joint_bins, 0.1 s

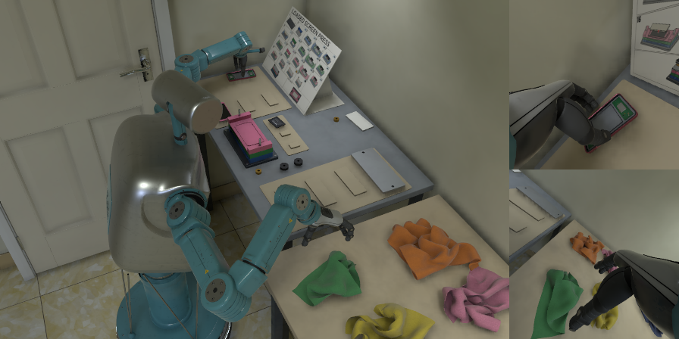R joints 140 84 -92 123 87 -86 39, 474 -370 194, 0 0 -100, 100 0 0, 96, tips 15 -12 123, 21 106 124, 4 106 125. L joints 104 76 -86 52 54 -78 73, 473 770 36, 0 0 -100, 5 -100 0, 51, tips 15 -14 125, 21 -80 125, 4 -80 126. Torso joints 155. Base. Camera 98 -1243 1318, 15 72 -68, 97 -23 -2

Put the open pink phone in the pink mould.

128 128 128 128 128 128 128 255 128 128 128 128 128 128 128 128 128 126 128 128 128 129 130 129 136 128 128 128 128 128 128 128 128 128 128 128 128 128
